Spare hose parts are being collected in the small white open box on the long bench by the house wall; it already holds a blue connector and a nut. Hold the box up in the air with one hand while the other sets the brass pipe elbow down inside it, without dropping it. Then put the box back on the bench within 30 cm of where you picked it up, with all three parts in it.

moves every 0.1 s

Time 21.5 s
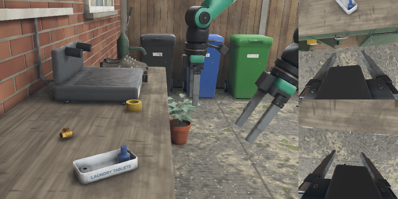C518 R536571467500600500505500600080e577466483 L556570405452588502505500600080e636481401

hold
B503500504
B511501515
B521502531
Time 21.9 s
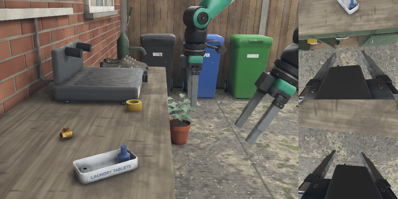C518 R533571465500600500502500600080e574467483 L555570403452588501502500600080e635481401

B531504546
B540506558
B546507567
B549507572
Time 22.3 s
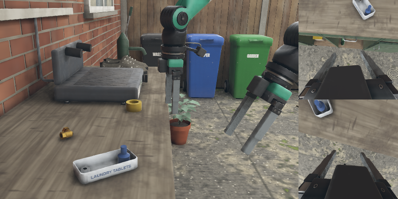C518 R515571447500600500484500599080e554467473 L547570390453588493485500599080e627481402

B550507573
B548507571
B544506565
B538505555
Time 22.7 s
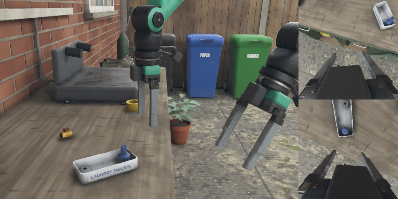C518 R498571424500600500465500594080e531466457 L541570374455588483465500594080e617481402

B529504543
B519503528
B508501513
hold
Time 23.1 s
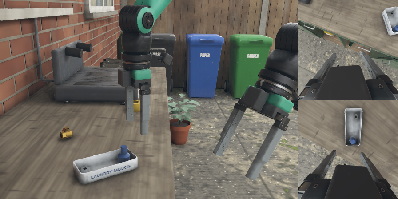C518 R493571415500600500458500591080e522466448 L539570368456588480459500591080e612481401

hold
hold
hold
R496503503500500503480 L496501504501501502500
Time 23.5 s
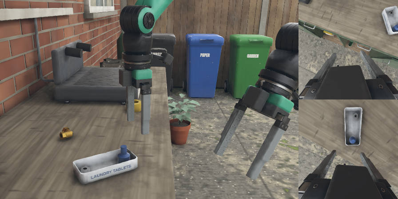C518 R494571415500600500458500591080e522466448 L540570369456588480459500591080e612481402

R491507507500500507500 L490501508502503504500
R483511512499499512500 L483501513504504508500
R476513517499499517500 L477501516505505510500
R471512520498499521500 L473499519505506513500
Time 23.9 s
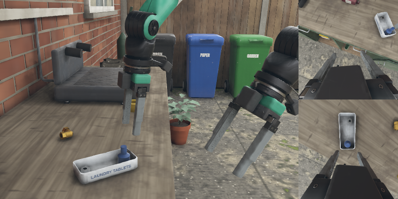C518 R488574419486599500458495591060e525470452 L534570373448584486463493593080e611482401

R469510522497498523500 L470497520505506515500
R468505524496498524500 L469494520504506516500
R468501525495498525500 L467492518502504517500
R469495525495497525500 L467490516500503517500
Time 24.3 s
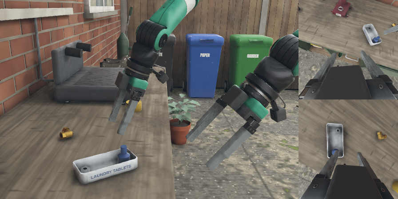C518 R478576427460592496459487590060e532477461 L524569379433574493471483594080e609482399

R470491524494497525500 L467490515498501516500
R471485524494496525500 L467488514497499515500
R472481524493496525500 L466486515496498515500
R474477523492495524500 L465482518495498514500
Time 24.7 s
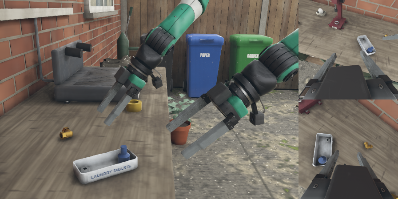C518 R468571436437577488460481590060e539481471 L513565384421561490474481595080e604483395

R477475521490493521500 L466479520495498513500
R481476519489490517500 L469479519494497511500
R484477517488488513500 L472480518494496508500
R481475512487486509500 L475483517494494504500
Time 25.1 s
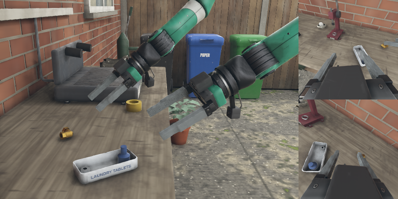C518 R462564442426561472453484587060e545483479 L502558391415549484473484595080e598484393

R477472507487484507500 L478485517495493501500
R477477504491485501500 L481487517496493498500
R481486505496487495500 L484488517497493497500
R485496506500488489500 L485488518497493496500
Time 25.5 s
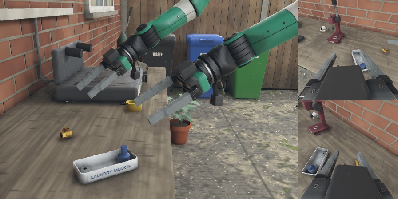C518 R454557443432557454439492579060e543483482 L496553396417549475465489593080e592484395

R483497511504488486500 L483484522498492494500
R477492517507488483500 L482480528498492492500
R472484523511488482500 L482477532500492490500
R470476528513490482500 L483476534501492488500
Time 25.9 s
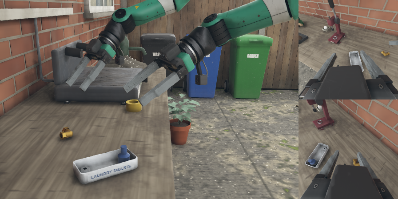C518 R447554449451571450428499569060e533481483 L491547405424556466456494589080e585483400

R471469530516492483500 L485474532502493486500
R474464530516494484500 L487474530503495486500
R479466526515497488500 L491478525503497488500
R485472519512499491500 L494483519503498490500
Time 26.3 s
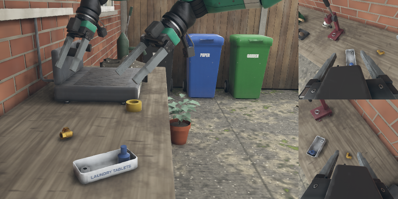C518 R439543459467586461424500565060e519475484 L487539415435567464450499587080e576480406

R492483511 L497490511
R496492504
hold
hold
hold
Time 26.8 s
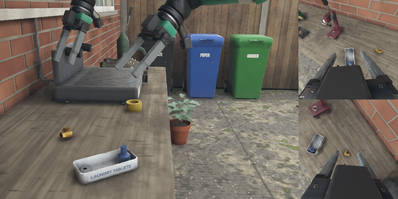C518 R438540461470588464424500565060e516474484 L486537417438570464449500586080e574479408

R500501499 L499501500
R500505499e499505500 L499505500e500506500
R500511500e499512500 L500511500e500512500
R500519500e499520500 L500519500e501520499
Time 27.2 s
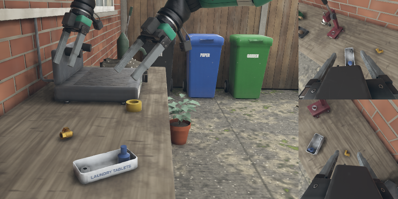C518 R437542460470588464424500565060e515475484 L486539417438570464449500586080e573481408

R500526500e499524500 L500526500e500525500
R500532500e498526500 L500532500e499527500
R500533500e498526500 L500533500e499527500
R500531500e499526500 L500531500e500527500
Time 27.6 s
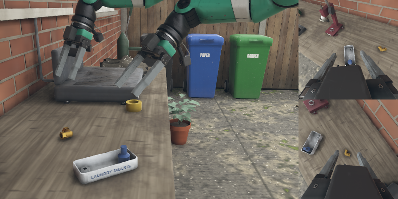C518 R438552460470588464424500565060e515483484 L486549417438570464449500586080e573489408

R500528500e499526500 L500528500e500527500
R500526500e500526500 L500526500e500527499
R500526500e500526500 L500526500e500527500
R500525500e500527500 L500525500e501527499
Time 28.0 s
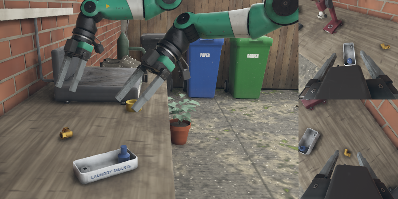C518 R437561460470588464424500565060e515492484 L486558417438570464449500586080e573498408

R500526500e500527500 L500526500e500527500
R500526500e500527500 L500526500e500527500
R500527500e499527500 L500527500e500527500
R500527500e499527500 L500527500e500527500
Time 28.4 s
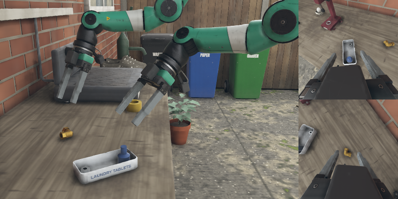C518 R437570460470588464424500565060e515501484 L486567417438570464449500586080e573507408

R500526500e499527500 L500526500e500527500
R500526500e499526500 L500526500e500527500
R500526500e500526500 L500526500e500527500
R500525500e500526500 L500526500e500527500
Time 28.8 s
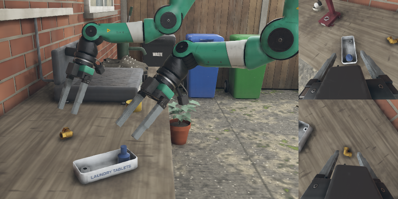C518 R437579460470588464424500565060e515510484 L486576417438570464449500586080e573515408

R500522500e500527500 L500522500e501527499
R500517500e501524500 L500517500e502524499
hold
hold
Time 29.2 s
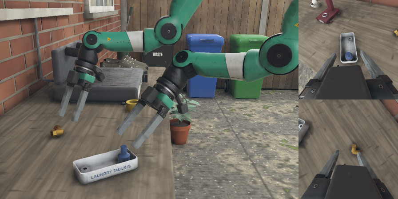C518 R437584460470588464424500565060e515518484 L486581417438570464449500586080e574523408

hold
hold
R496501502499503501500 L498504499
R490500505498506502500 L497508498
R482500508496512504500 L494514496
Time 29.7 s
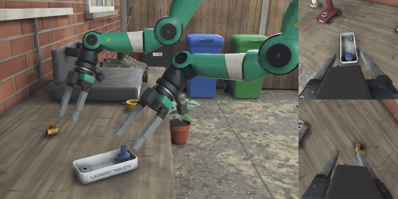C518 R436584461468588464426500567060e515518484 L486582417438570464449500586080e573523408

R477500511495516506500 L492518496
R473501512494518507500 L492520495
R473504512494518507500 L493520495
R477512508495514506500 L494518496500500501500
